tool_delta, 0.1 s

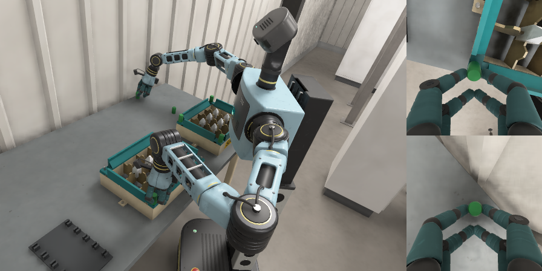R -227 728 1345, -33 94 -10, -28 0 96, 15, tips 19 -14 130, 19 17 130, -19 5 126, -19 -6 126. L -24 657 560, 0 100 -1, 30 1 96, 18, tips 18 17 131, 19 -18 131, -19 -7 128, -19 7 128. Base. Camera 760, 10 57 81, 99 -17 0

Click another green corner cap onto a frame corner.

R512493468501500497485t500525487i500462476m500475483r500524484 L500500497500500500508t500505500i500495500m500495500r500505500 B500500500
